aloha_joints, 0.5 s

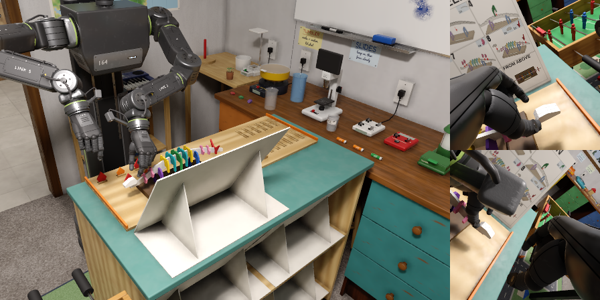R joints 106 67 -119 118 55 -54 65, 510 -272 173, 0 0 -100, 100 0 0, 24, tips 13 13 105, 13 64 105, 5 37 62, -9 33 55, -18 33 50. L joints 70 -7 -86 65 34 -62 89, 571 -187 113, 3 -33 -94, -100 -2 -2, 18, tips 12 -18 105, 12 -61 106, 5 -37 60, -8 -34 53, -18 -33 47. Torso joints 738. Base. Camera 1406 -574 721, -65 57 -51, 64 77 4
[1.219, -0.118, -1.504, 1.131, 0.592, -1.077, 1.558, 0.23, 0.012, -0.018, 0.105, 0.012, -0.061, 0.106, 0.005, -0.037, 0.060, -0.008, -0.034, 0.053, -0.018, -0.033, 0.047, 1.859, 1.163, -2.083, 2.057, 0.959, -0.943, 1.132, 0.30, 0.013, 0.013, 0.105, 0.013, 0.064, 0.105, 0.005, 0.037, 0.062, -0.009, 0.033, 0.055, -0.018, 0.033, 0.050, 0.738, 0.000, 0.000, 0.000]

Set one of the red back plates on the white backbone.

[1.310, 0.291, -1.499, 1.633, 0.695, -1.244, 1.537, 0.22, 0.013, -0.018, 0.105, 0.012, -0.061, 0.105, 0.005, -0.036, 0.062, -0.008, -0.034, 0.055, -0.017, -0.032, 0.049, 1.596, 0.912, -2.087, 2.070, 0.604, -1.000, 1.571, 0.24, 0.013, 0.016, 0.105, 0.013, 0.061, 0.105, 0.005, 0.037, 0.063, -0.009, 0.034, 0.055, -0.018, 0.033, 0.050, 0.737, 0.000, 0.000, 0.000]
